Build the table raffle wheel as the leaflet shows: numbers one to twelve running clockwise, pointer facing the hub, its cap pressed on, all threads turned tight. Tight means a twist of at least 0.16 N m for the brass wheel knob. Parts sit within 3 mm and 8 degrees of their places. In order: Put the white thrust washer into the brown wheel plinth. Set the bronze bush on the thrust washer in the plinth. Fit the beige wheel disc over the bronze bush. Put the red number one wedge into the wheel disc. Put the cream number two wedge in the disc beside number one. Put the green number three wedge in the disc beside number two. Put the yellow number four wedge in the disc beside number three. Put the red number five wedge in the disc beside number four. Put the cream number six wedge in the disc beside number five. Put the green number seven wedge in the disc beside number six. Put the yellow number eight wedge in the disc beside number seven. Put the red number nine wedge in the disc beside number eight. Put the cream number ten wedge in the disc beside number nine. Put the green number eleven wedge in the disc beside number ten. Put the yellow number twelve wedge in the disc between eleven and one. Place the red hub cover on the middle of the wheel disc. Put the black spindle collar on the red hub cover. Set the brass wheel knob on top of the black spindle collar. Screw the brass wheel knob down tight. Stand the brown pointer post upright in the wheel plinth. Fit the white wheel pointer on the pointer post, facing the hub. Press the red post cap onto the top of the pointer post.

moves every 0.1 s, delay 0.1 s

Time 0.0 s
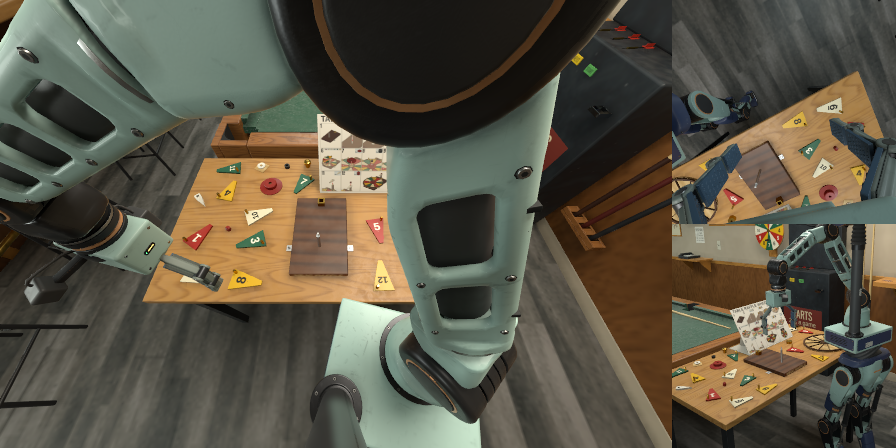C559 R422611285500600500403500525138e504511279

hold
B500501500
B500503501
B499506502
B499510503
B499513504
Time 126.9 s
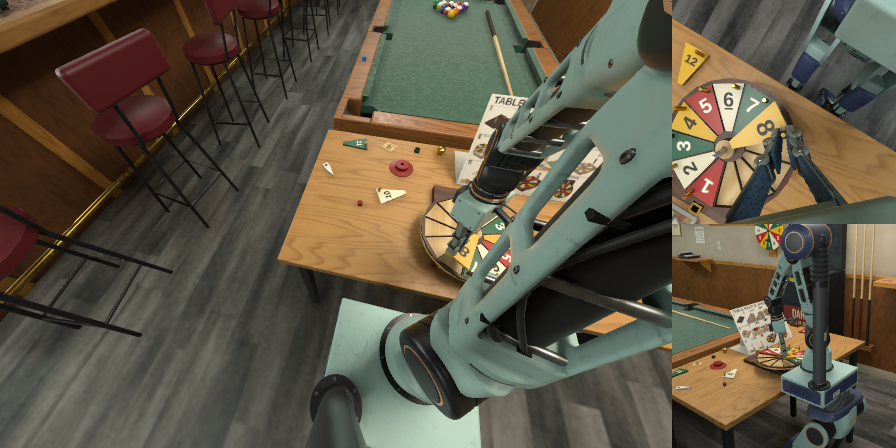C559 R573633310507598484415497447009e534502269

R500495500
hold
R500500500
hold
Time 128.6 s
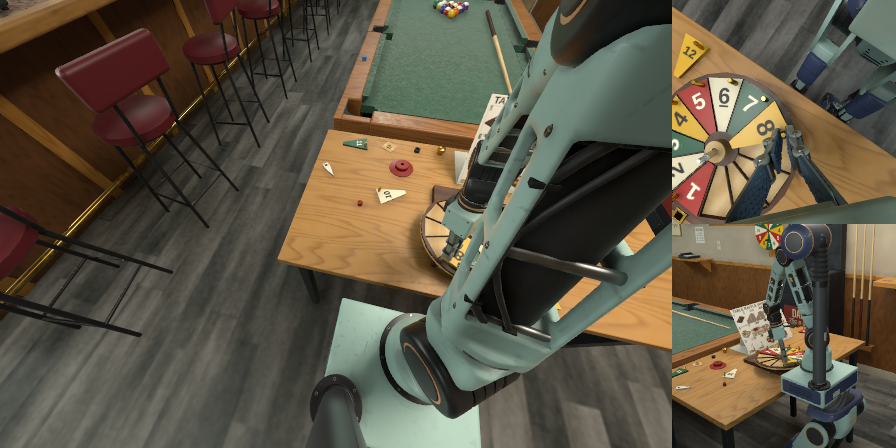C559 R573641310511598483418499442009e531505279

hold
R500503500
R500507500501501499500
R500508500
R500507499
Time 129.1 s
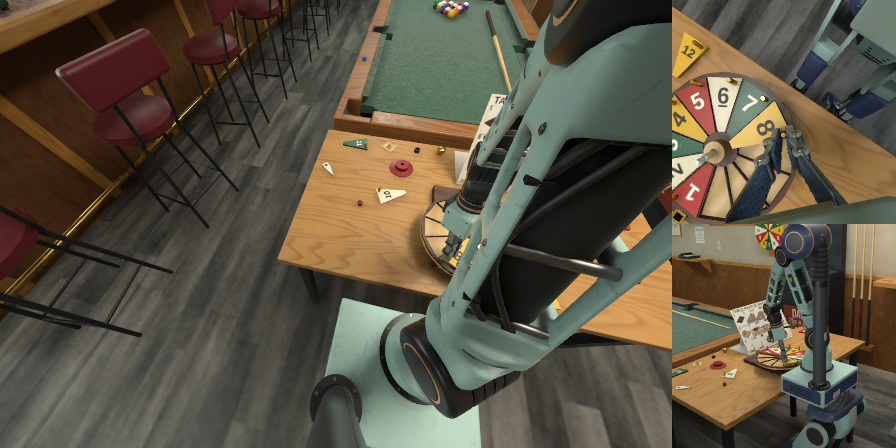C559 R573643310512598483418500443009e531505280

R500506500
R499505500
R500504500
R500503500
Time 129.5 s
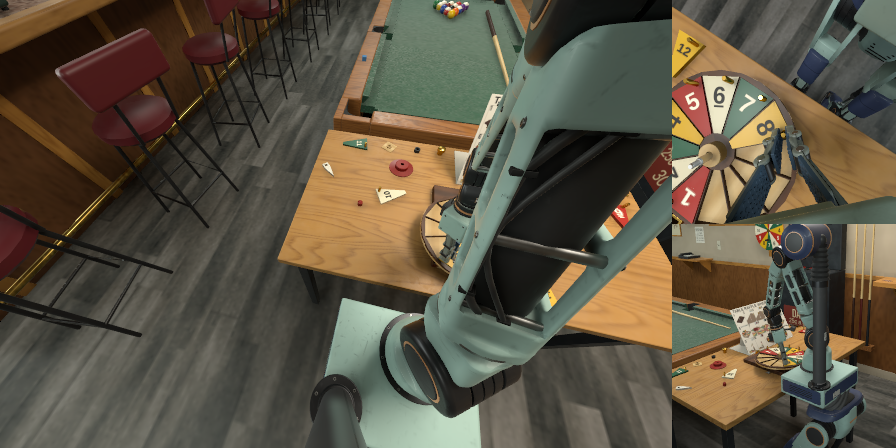C559 R573646310512598484418500443009e530506283

hold
hold
hold
R500501500500500500517
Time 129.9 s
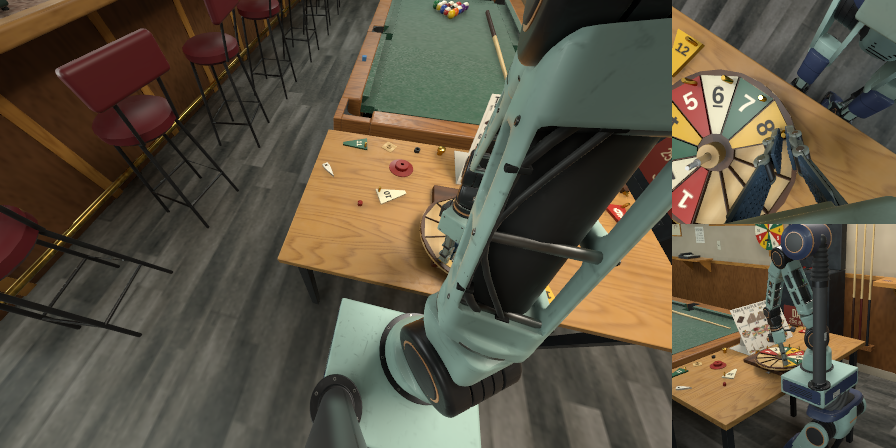C559 R573646310512598484418500443009e530507284

hold
R500500500
hold
hold
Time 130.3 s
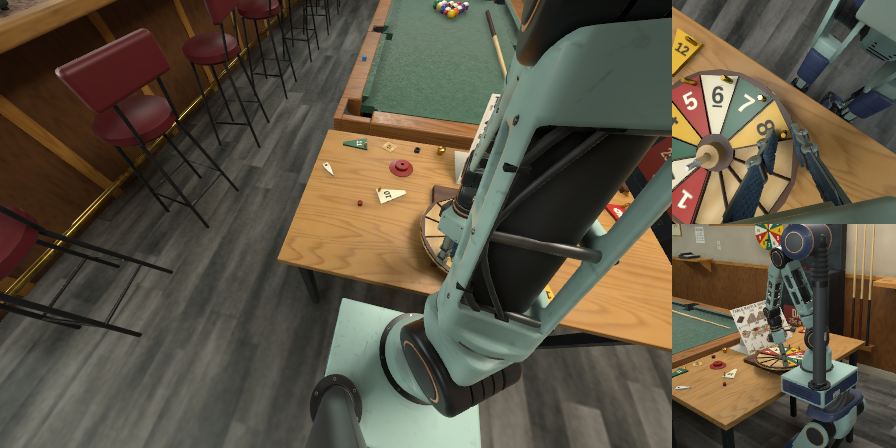C559 R573647310512598484418500443026e530507284

hold
R500490500
R500480500
R500473500
R500470500
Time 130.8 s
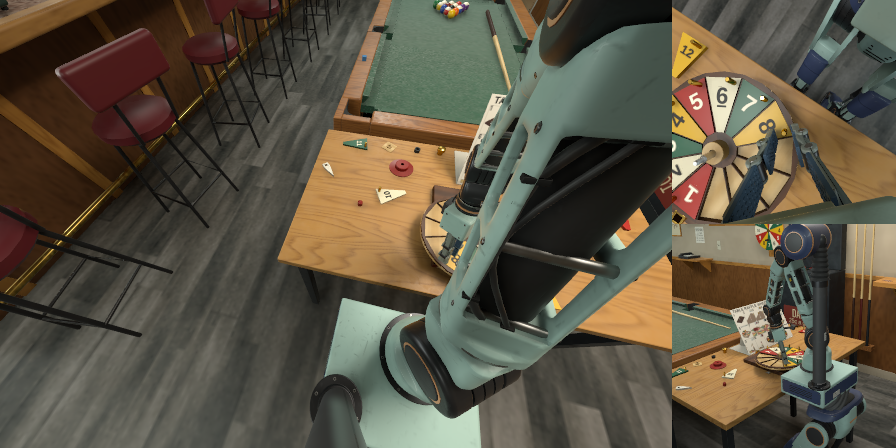C559 R573642310512598484418501443026e531505279

R500473500
R500479500
R500489500
hold
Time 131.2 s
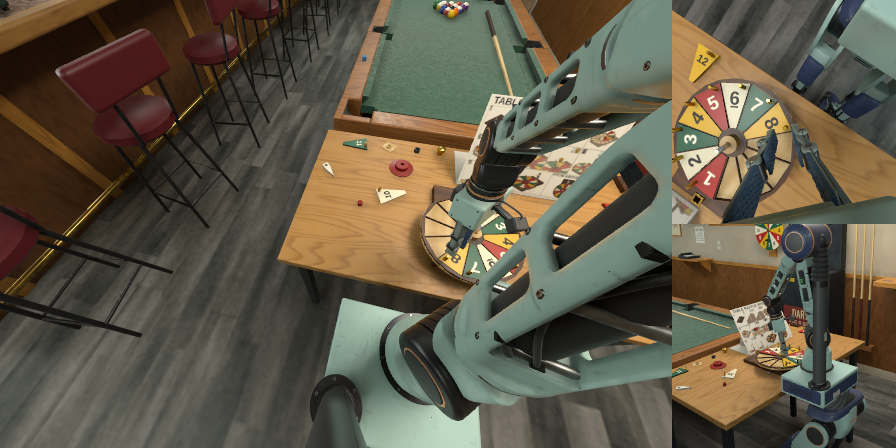C559 R573630310512598484418501443026e536501265

hold
hold
B500497500
B501493500
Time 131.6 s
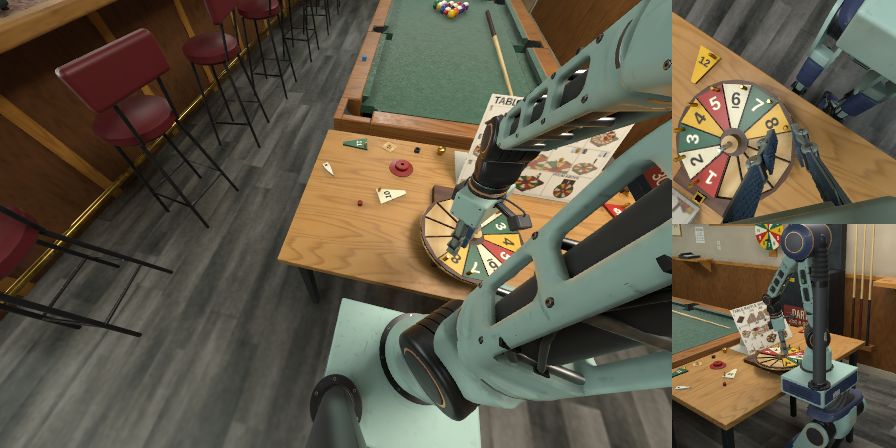C559 R573630310512598484418501443026e536501264

B502489500
B503485500
B503481500
B504477500
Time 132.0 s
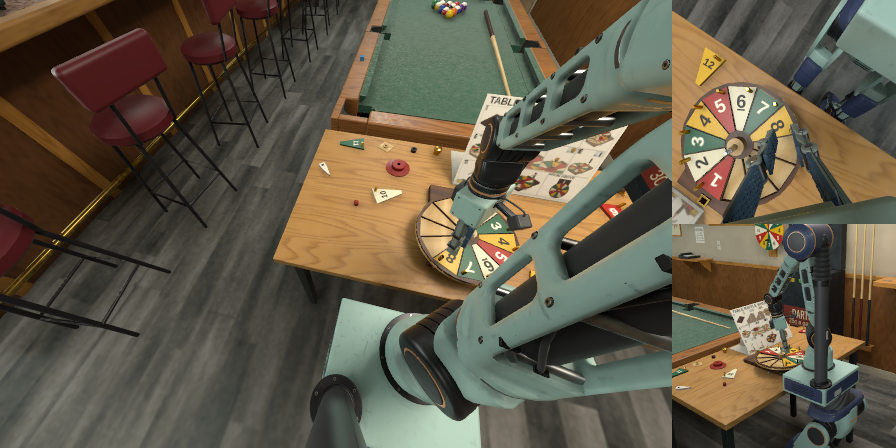C559 R573630310512598484418501443026e536501264

B505473500
B505471500
B505468500
B505466500
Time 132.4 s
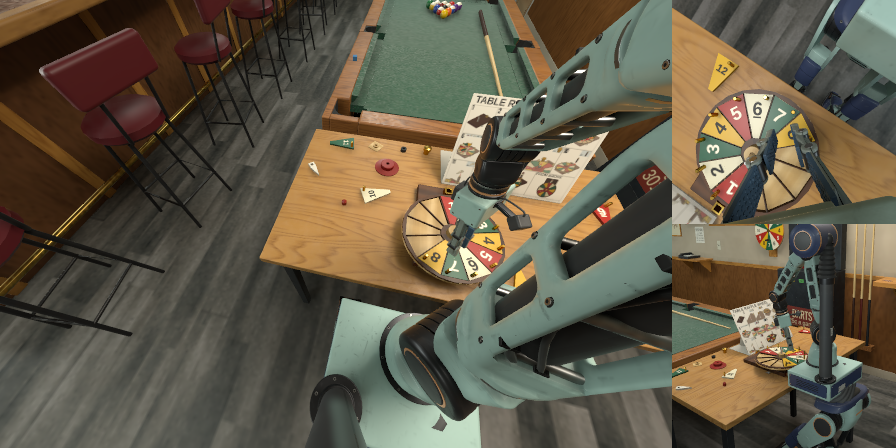C559 R573630310512598484418501443026e536501264

B506465500
B506464500
B506463500
B506463500
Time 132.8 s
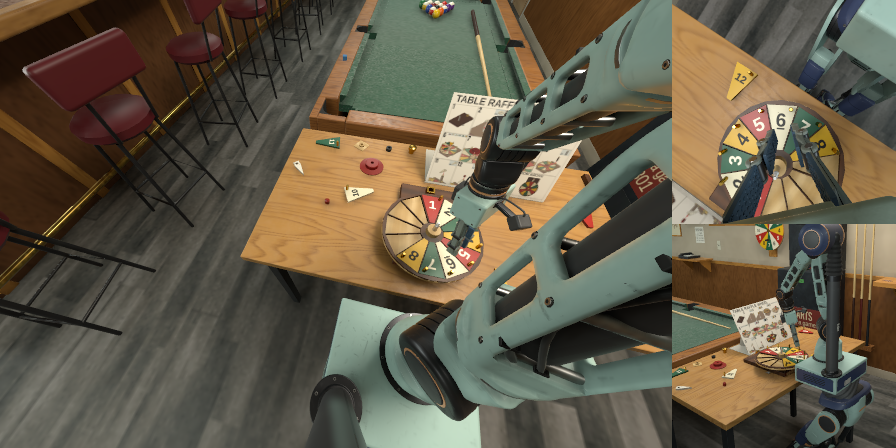C559 R573630310512598484418501443026e536501264

B506464500
B506465500
B506466500
B506469500
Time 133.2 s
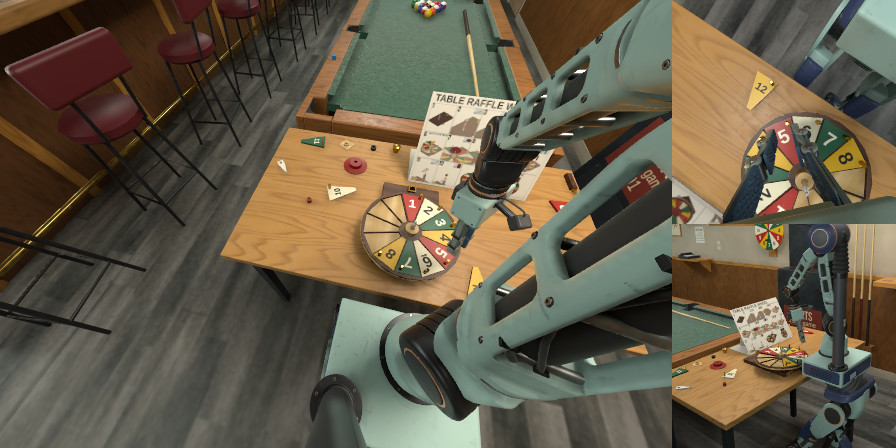C559 R573630310512598484418500443026e536501264

B505472500
B504475500
B503478500
B503482500
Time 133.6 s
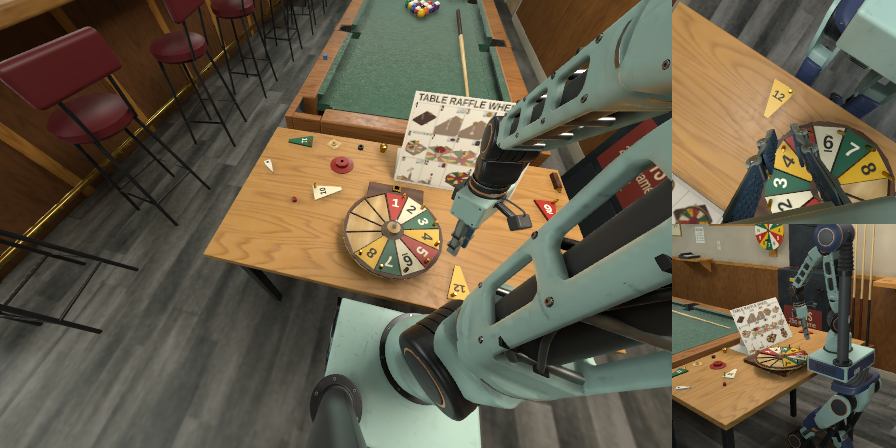C559 R573630310512598484418500443026e536501264

B503486500
B502490500
B501495500
hold
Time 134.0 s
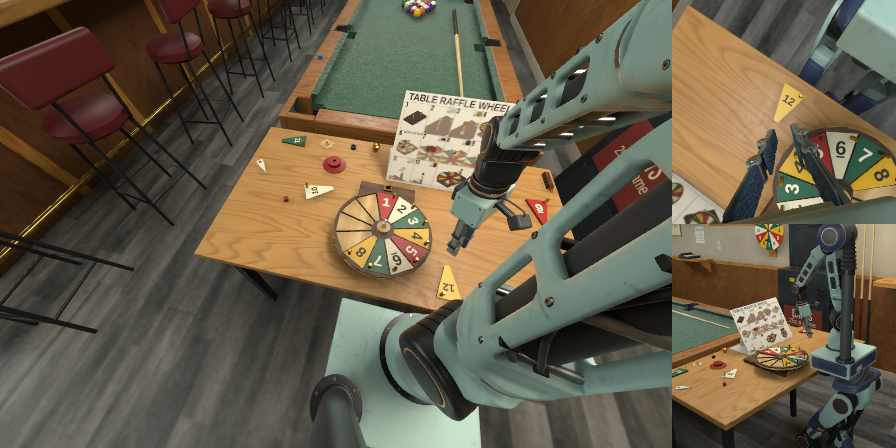C559 R573630310512598484418500443026e536501264

hold
hold
hold
R510497505501503501500
